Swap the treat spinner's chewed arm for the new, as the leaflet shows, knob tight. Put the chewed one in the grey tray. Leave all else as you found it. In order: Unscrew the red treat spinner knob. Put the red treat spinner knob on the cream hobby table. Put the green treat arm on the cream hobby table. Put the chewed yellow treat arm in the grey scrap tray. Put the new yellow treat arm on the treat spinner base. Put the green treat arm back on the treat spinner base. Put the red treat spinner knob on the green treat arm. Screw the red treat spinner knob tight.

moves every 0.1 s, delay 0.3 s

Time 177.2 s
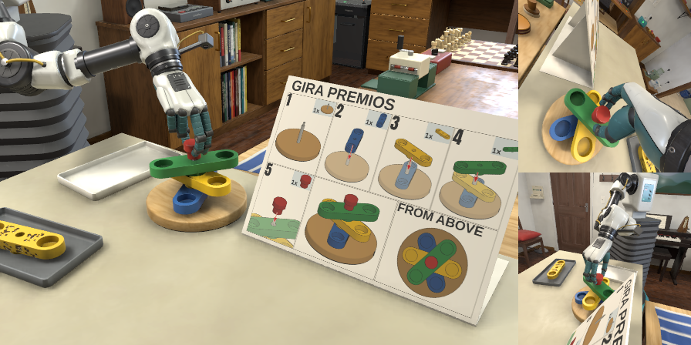C526 R467600487499600499572500431043t516517625i524576625m506576625r490541558l478541551e371571516

R500497501501454499500r500500502
R500497501501457499500r500500502l501500502
R500497501501457499500r500500502l501500501
R500497501501457499500r500500502
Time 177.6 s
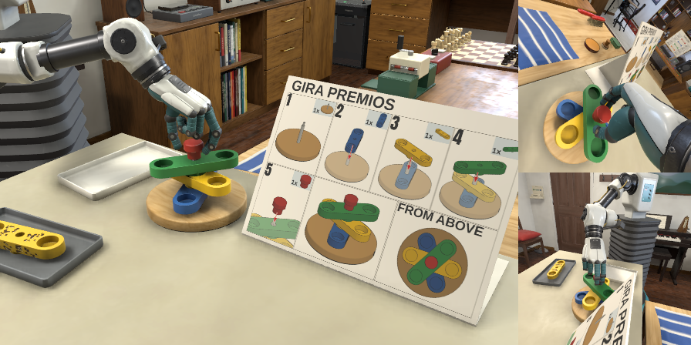C526 R467600487499600499600501496044t515517625i524576625m506576625r490540563l478539558e366560504

R500497501501459500500t500506500i500494500m500494500r500500502
R500497503500471500500t500503500i500499500m500499500
R500497503500483499500t500509499i500496500m500496499r500500499l500501499
R498498501t501516497i499493499m500492498r500500497l500500497
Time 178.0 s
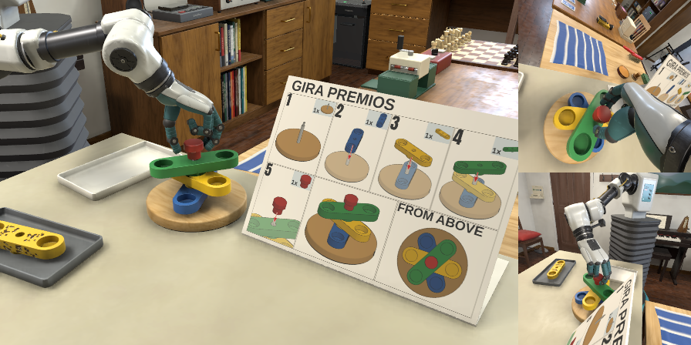C526 R467600487500600500585500553043t515518625i524575625m506576625r490540565l479539560e378555506

Rt501521495i499490498m500490497l501500497
R498498502500500500500r500500497l501500497
R499498502t501520495i499490498m500491498r500500497l501501497
hold
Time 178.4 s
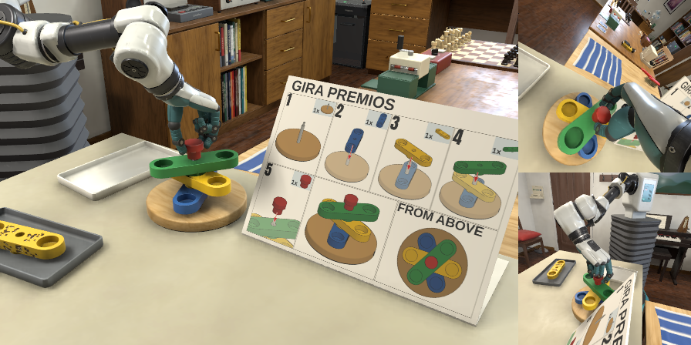C526 R468600487501600500572500570031t516524624i523570625m506570625r490540563l479539557e383553508

Rm500491497r500500497l500500498
R499498501500509500500t501520494l500500498
R499498500500525500500r500501497l500500498
R498498501499538500500
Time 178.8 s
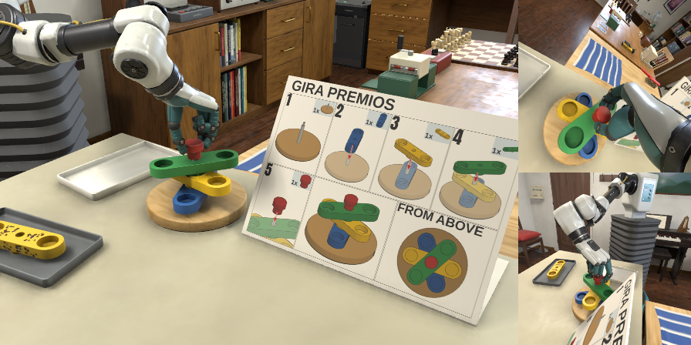C526 R468600487500600500572500570030t516524624i523569625m506569625r490540560l479540554e383553508

R498498501499542500500
R499498501500542499500r499501499l500501499
R499498501500543499500
R499498501500545500500
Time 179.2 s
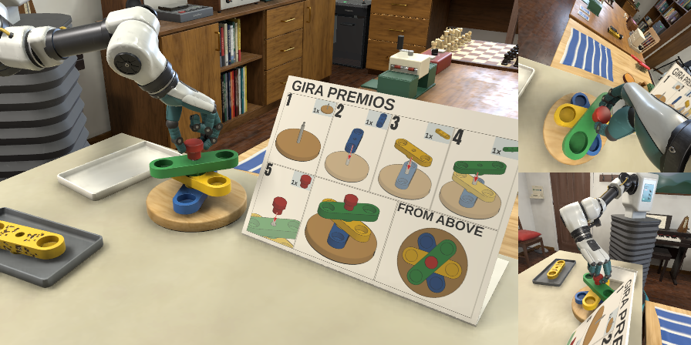C526 R468600487500600499592501539030t515525624i524570625m506570625r490541557l479540552e370557503

R500498501500547500500t503519495r500501499l500501499
R499498501500550500500
R499498501500554500500
R499498501500558500500
